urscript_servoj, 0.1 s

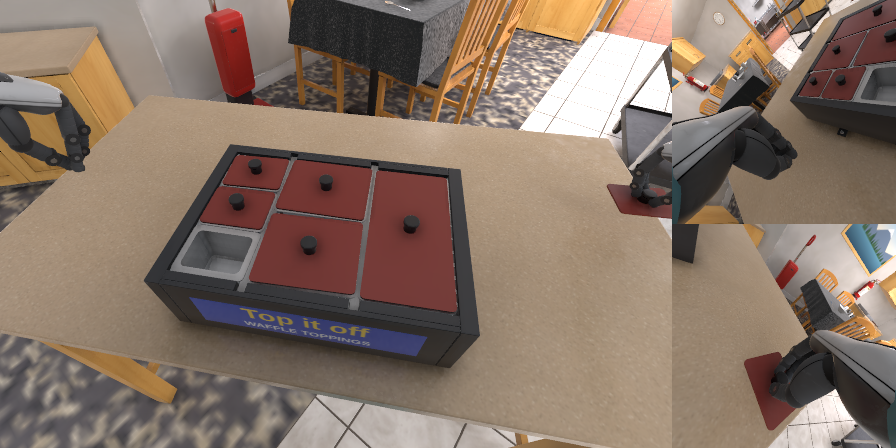R joints 90 71 -82 60 112 -55 -42, 576 -542 65, 0 0 -100, 92 38 0, 11, tips 16 34 123, 21 61 125, 4 59 125. L joints 114 77 -90 105 100 -64 -7, 516 351 186, 0 0 -100, -82 57 0, 0, tips 10 -44 121, 22 -47 125, 4 -53 126. Torso joints 221. Base. Head 0 50. Camera 182 0 458, 64 0 -77, 0 -100 0
servoj([1.5650, 1.2355, -1.4286, 1.0519, 1.9510, -0.9603, -0.7268]) # right
rq_move(226) # right
set_thumb([0.016, 0.034, 0.123]) # right
set_index([0.021, 0.061, 0.125]) # right
set_middle([0.004, 0.059, 0.125]) # right
servoj([1.9818, 1.3471, -1.5639, 1.8365, 1.7445, -1.1177, -0.1204]) # left
rq_move(255) # left
set_thumb([0.010, -0.044, 0.121]) # left
set_index([0.022, -0.047, 0.125]) # left
set_middle([0.004, -0.053, 0.126]) # left
set_torso([0.221])
set_base([0.000, 0.000, 0.0000])
set_head([0.0019, 0.8741])

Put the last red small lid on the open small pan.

servoj([1.6471, 1.2743, -1.4095, 1.1705, 1.8637, -1.0295, -0.5929]) # right
rq_move(255) # right
set_thumb([0.017, 0.046, 0.120]) # right
set_index([0.021, 0.052, 0.122]) # right
set_middle([0.004, 0.054, 0.123]) # right
set_thumb([0.011, -0.044, 0.122]) # left
set_index([0.021, -0.047, 0.125]) # left
set_middle([0.004, -0.051, 0.126]) # left
set_base([0.000, 0.000, -0.0001])
set_head([0.0043, 0.8733])
